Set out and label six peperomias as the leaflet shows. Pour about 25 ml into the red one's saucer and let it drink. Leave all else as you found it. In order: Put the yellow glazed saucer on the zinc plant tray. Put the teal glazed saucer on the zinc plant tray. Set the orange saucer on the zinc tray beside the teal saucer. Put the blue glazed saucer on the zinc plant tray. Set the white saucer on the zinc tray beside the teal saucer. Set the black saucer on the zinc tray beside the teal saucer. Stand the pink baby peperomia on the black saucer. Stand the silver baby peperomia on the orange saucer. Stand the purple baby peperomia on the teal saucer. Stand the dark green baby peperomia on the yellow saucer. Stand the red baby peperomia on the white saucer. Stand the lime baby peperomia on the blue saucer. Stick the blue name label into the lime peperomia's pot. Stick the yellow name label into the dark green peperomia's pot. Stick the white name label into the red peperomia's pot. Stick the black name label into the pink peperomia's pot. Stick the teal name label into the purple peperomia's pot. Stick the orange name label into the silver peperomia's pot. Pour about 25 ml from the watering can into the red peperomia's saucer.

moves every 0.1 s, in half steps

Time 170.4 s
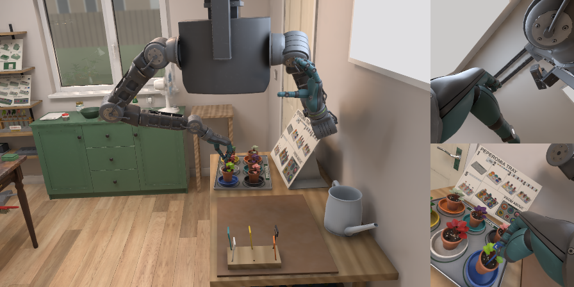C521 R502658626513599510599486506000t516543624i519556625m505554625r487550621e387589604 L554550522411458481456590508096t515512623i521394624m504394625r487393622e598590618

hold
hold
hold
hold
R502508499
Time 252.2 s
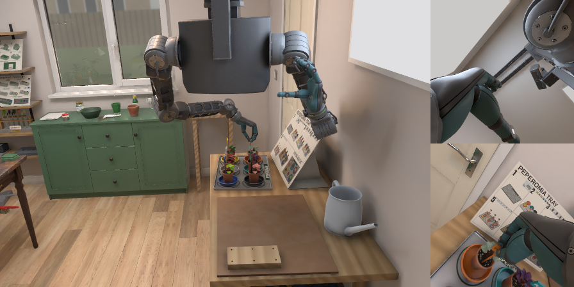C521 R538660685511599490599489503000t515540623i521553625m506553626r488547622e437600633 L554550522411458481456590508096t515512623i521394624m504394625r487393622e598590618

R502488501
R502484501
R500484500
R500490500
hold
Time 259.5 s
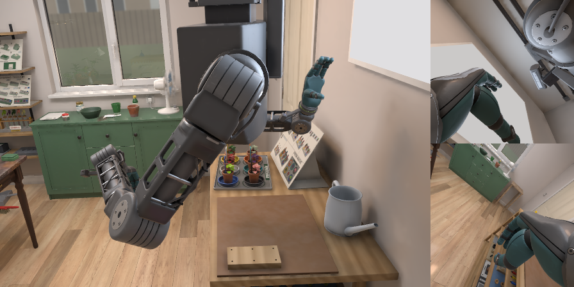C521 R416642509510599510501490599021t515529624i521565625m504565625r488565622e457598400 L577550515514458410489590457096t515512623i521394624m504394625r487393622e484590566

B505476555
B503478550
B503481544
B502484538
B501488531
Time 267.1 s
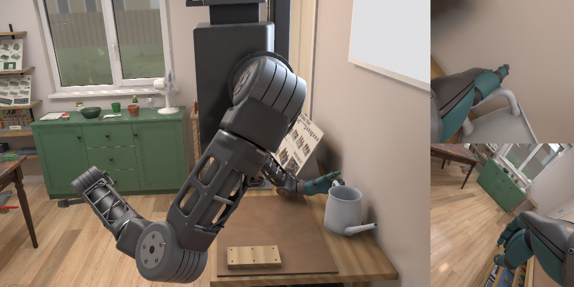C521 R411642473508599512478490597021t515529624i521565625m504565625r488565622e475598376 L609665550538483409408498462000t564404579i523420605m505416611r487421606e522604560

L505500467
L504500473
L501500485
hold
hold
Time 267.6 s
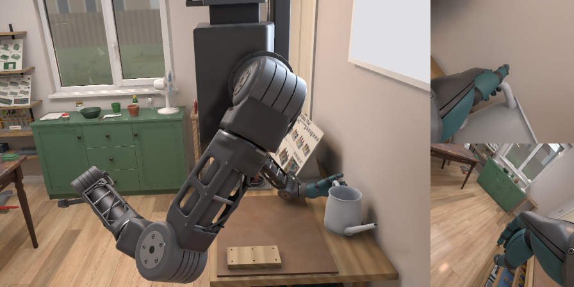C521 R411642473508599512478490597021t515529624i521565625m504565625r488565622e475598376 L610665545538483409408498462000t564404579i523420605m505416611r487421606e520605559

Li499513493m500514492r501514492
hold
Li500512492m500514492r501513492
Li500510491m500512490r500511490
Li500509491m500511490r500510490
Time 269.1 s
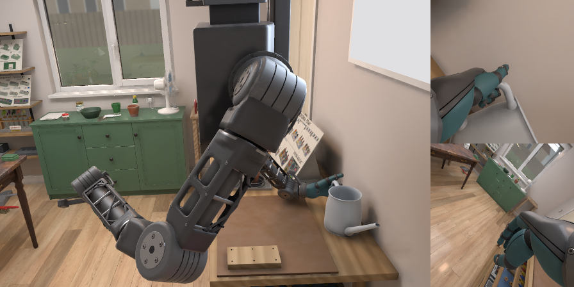C521 R411642473508599512478490597021t515529624i521565625m504565625r488565622e475598376 L610665545538483409408498462000t562403579i522450571m505450573r488445586e520605559

Lt495498499i500500497m500500497r500503496
Lt496498499m500500497r500502496
Lt496498499i500500497m500500496r500502496
Li500500497m500500496r500502497
Li500500497m500500496r500502497
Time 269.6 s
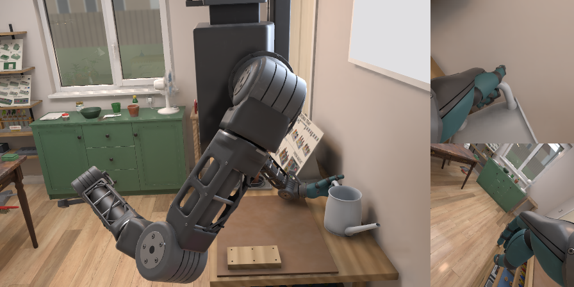C521 R411642473508599512478490597021t515529624i521565625m504565625r488565622e475598376 L610665545538483409408498462000t556400578i522451568m505450569r488449581e520605559

Lt498500500i500500497m500500496r500502497
Li500500497m500500496r500501497
Lt499500500i500500497r500501497
Li500500497m500500497r500501497
Li500500497m500499497r500501497
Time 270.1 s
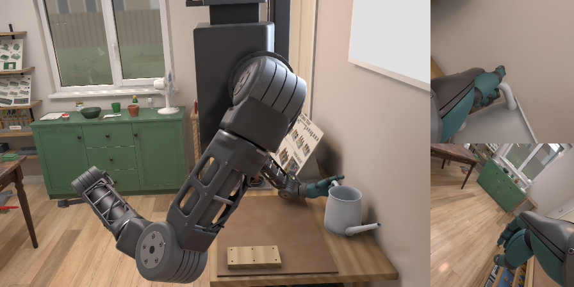C521 R411642473508599512478490597021t515529624i521565625m504565625r488565622e475598376 L610665545538483409408498462000t554400578i522452566m505451565r488451576e520605559

Li501500497m500499497r500501497
Li501500497m500499497r500501497
Li500500497m500499497r500501497
Li500500497m500499497r500501497
L497498501m500499497r500501497
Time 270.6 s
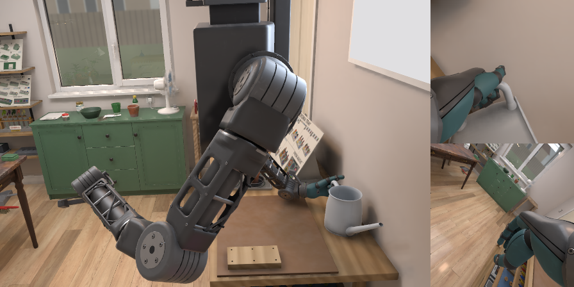C521 R411642473508599512478490597021t515529624i521565625m504565625r488565622e475598376 L610665545538483409408498462000t554400578i523453564m505452562r488452571e520605559

L494482504i500500497m500499497r500500497
L489464504m500499497r500500497
L486446506500498500500i500499497m500499497r500500497
L484432510498496499500i500499497m500499497r500500497
L480418513496494498500m500499497r500500497
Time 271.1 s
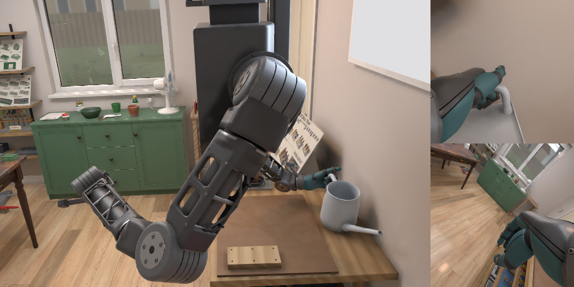C521 R411642473508599512478490597021t515529624i521565625m504565625r488565622e475598376 L607654546540483410408498460000t554400578i522455562m505454559r488452567e508601566

L481406515494492499500i501499496m500499497r500500497
L481398524490488502500m500499497r500500497
L480394535486484502500i501499496m500499497r500500497e422450526
L479398547484482501500m500499497r500500497e427452517
L476408557484482501500m500499497r500500497
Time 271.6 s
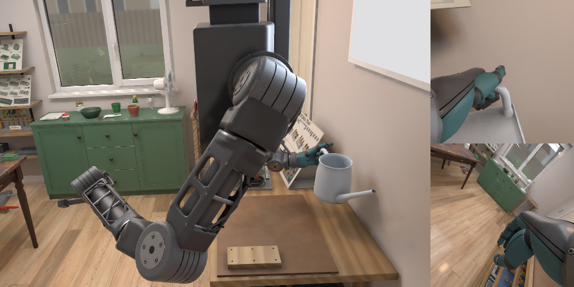C521 R411642473508599512478490597021t515529624i521565625m504565625r488565622e475598376 L602630554551477417414493449000t554400578i523456560m505455556r488452563e488588574

L474424570487484500500i500499496m500499497
L471440575489486499500r500500497
L473458572492490498500m500498497
L477472564494492499500
L483482552m500498497r500499497
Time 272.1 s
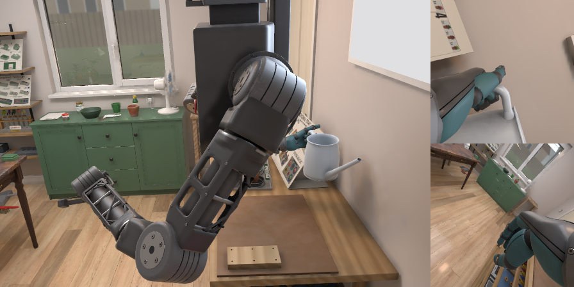C521 R411642473508599512478490597021t515529624i521565625m504565625r488565622e475598376 L596618571559473424420490441000t554400578i522457558m505455554r488453561e479577578

L486490538
L491494522496498500500r500499497
L496496512
L500496504
L501498503496500500500r500499497
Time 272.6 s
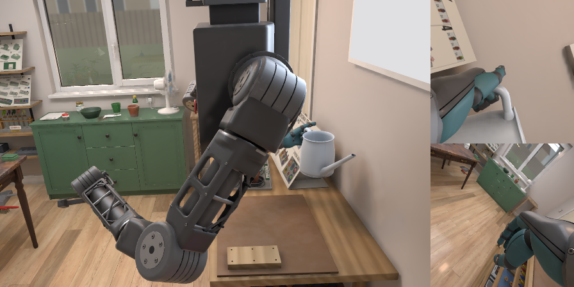C521 R411642473508599512478490597021t515529624i521565625m504565625r488565622e475598376 L594617576560473424420490441000t554400578i522457558m505455554r488453560e478575579

hold
hold
L501498498496500500500r500499497
B500502504
B500506511
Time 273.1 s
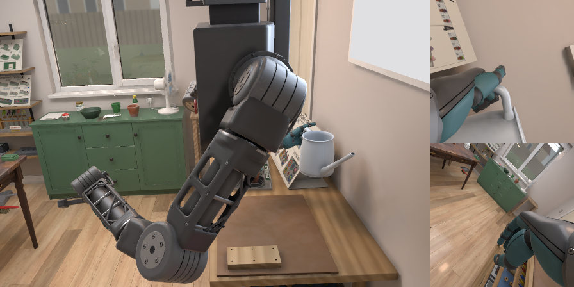C521 R411642473508599512477490597021t515529624i521565625m504565625r488565622e475598376 L593618576560472425420490440000t554400578i522457558m505455554r488454558e478575579

L501496503495500502500r500499497 B500510520
B501515528
B501519536
B501524544
B502528552
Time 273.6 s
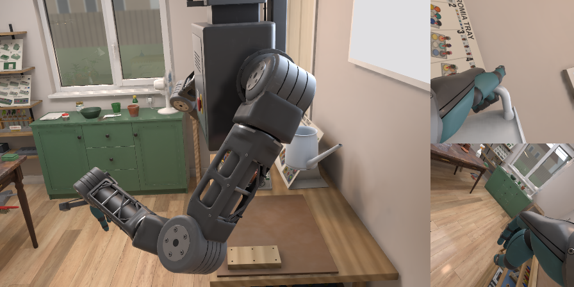C521 R409642470506599513466490593021t515529624i521565625m504565625r488565622e484598381 L578618595569472433428489431000t554400578i522457558m505456553r488454558e465575583

B504532559
B506536564
Lr499499497 B509540570
B511544575
B514546580
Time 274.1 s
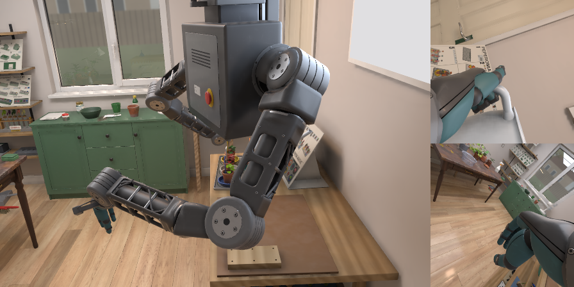C521 R412642466503599514444490582021t515529624i521565625m504565625r488565622e504598397 L545617629583472451447489416000t554400578i522457558m505456553r487454557e439575590

Lr500499497 B518548583
B522549586
B525549587
B528548588
B531546589
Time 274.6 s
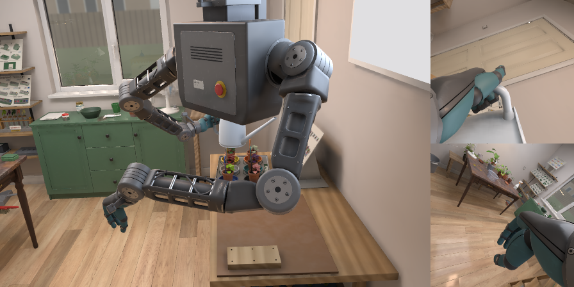C521 R422642466498599514422490562021t515529624i521565625m504565625r488565622e530598427 L501618661594472479475489404000t554400578i522457558m505456553r487454557e411575591

B534544589
L503496501497500499500r500499497 B536541587
B537537585
B537533582
B537529578
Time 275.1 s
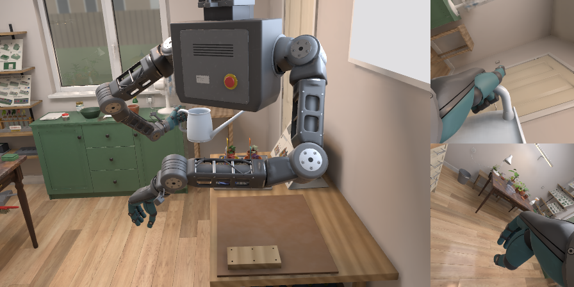C521 R441642470494599513407490536021t515529624i521565625m504565625r488565622e555598465 L457617679596472508505489401000t554400578i522458558m505456553r488455556e391575586

L500498500 B536524573
B533520568
L502498500496500498500 B530517562
B528514556
L502498500498500496500 B525510549
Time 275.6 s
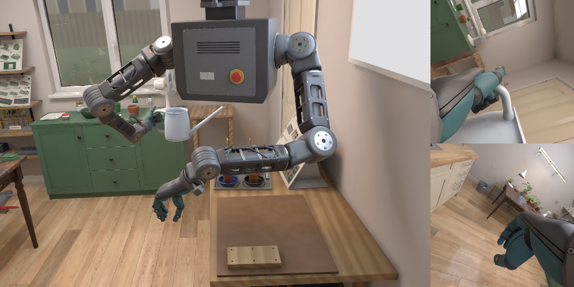C521 R459642475491599512402490514021t515529624i521565625m504565625r488565622e571598498 L428618683592473529527488404000t554400578i522458558m505456553r488455556e383574577

B520508542
B516506534
L498496500 B512504525
B508502517
Lr500499497 B504501508
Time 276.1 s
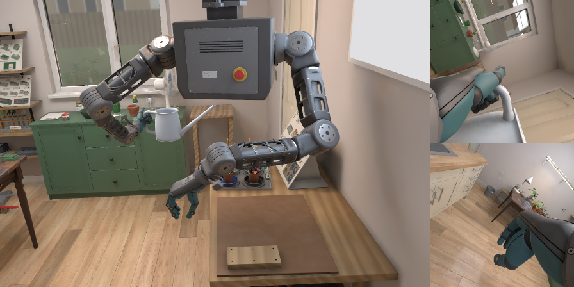C521 R467642478490599511401490504021t515529624i521565625m504565625r488565622e577598514 L416618682588472538536489407000t554400578i522458558m505456553r488455556e382575571

hold
hold
L500498502499500496500
hold
L500496502
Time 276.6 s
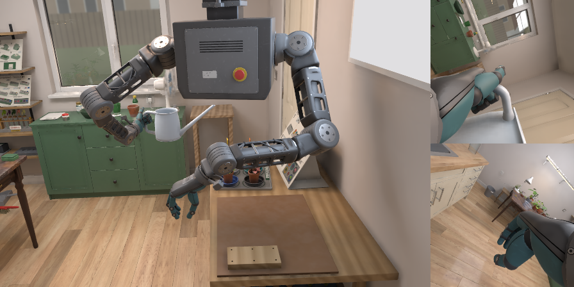C521 R467642478490599511401490504021t515529624i521565625m504565625r488565622e577598514 L416618682588472538536489407000t554400578i522458558m505456553r488455556e382575571

hold
hold
L504504503498502498500
L509510506500504500500
L512516511502506502500
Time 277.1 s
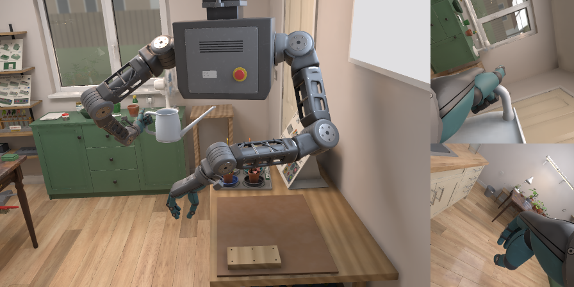C521 R467642478490599511401490504021t515529624i521565625m504565625r488565622e577598514 L417619682589473536535490407000t554400578i522458558m505456553r488455556e382575572

L514520511501508504500
L516524513501510506500
L520528514501510506500
L521534516502512509500
L522540514502512509500
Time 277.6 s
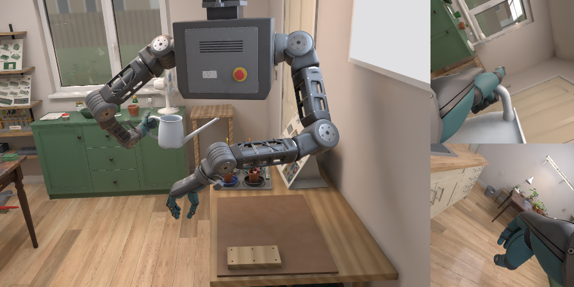C521 R467642478490599511401490504021t515529624i521565625m504565625r488565622e577598514 L422627685594479527526495404000t554400578i522458558m505456553r488455556e383579580

L520546514502510511500
L518556512502508511500
L515568509502508511500
L511578508502506513500
L505584505502502513500
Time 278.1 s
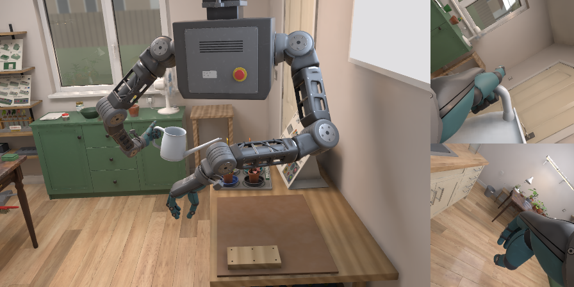C521 R467642478490599511401490504021t515529624i521565625m504565625r488565622e577598514 L425645687597490520520501402000t554400578i522458558m505456553r488455556e389588591

L504584503502500513500
L504576501502500511500
L502564502502500511500
L500548502500500508500
L500532502
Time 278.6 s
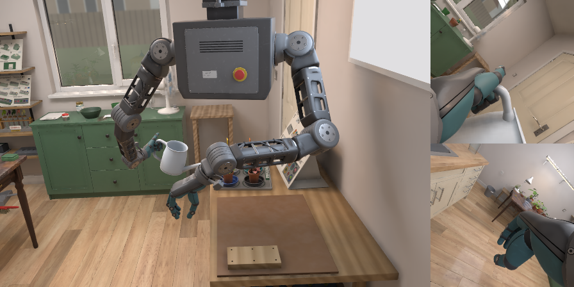C521 R467642478490599511401490504021t515529624i521565625m504565625r488565622e577598514 L425662688598498520520506402000t554400578i522458558m505456553r488455556e400598601

L500518500498500502500
L500510500
hold
hold
hold
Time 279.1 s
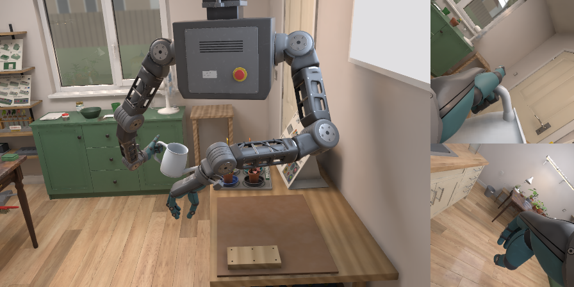C521 R467642478490599511401490504021t515529624i521565625m504565625r488565622e577598514 L425664687598499520520506402000t554400578i522458558m505456553r488455556e403599603

L498496502500500500500
hold
hold
L500498502
hold
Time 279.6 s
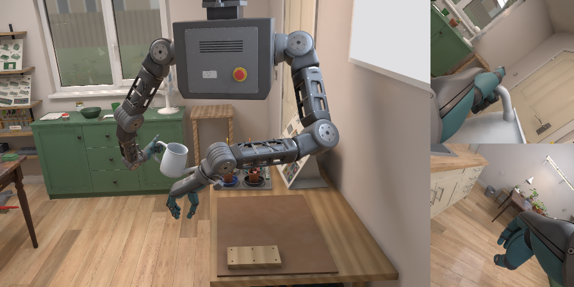C521 R467642478490599511401490504021t515529624i521565625m504565625r488565622e577598514 L425664687598500520520507402000t554400578i522458558m505456553r488455556e403599603

L498494500498500502500
L496484497501498506500
L495470495504498511500
L499458496503498515500
L505450497503498517500
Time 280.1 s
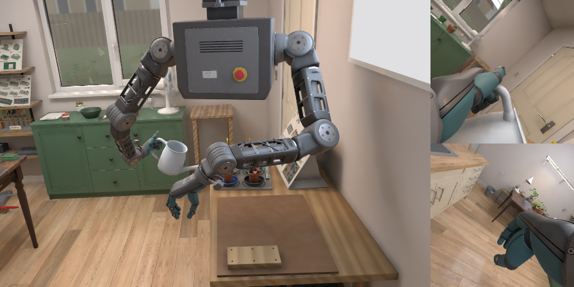C521 R467642478490599511401490504021t515529624i521565625m504565625r488565622e577598514 L425659686597509522521512403000t554400578i522458558m505456553r488455556e396595596

L509448496503500515500
L511456496504500511500
L508468500502500509500
L504482501
Lr500499497
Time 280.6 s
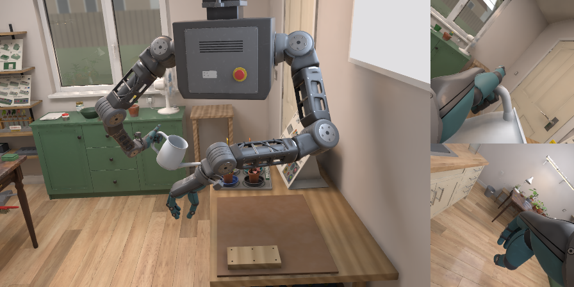C521 R467642478490599511401490504021t515529624i521565625m504565625r488565622e577598514 L428651686596516522520516403000t554400578i522458558m505456553r488455556e389588589

hold
L498502502
L496508501499500496500
L493516503498500491500
L493526505496500489500
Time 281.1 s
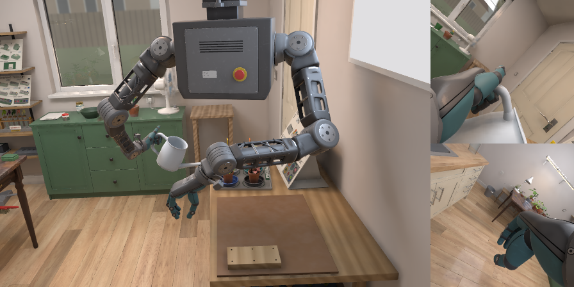C521 R467642478490599511401490504021t515529624i521565625m504565625r488565622e577598514 L427654686597513522520515403000t554400578i522458557m505456553r488455555e390590590

L491540504495500485500
L489546504493500482500
L491546504493500482500
L493534505494502487500
L495518503494502489500
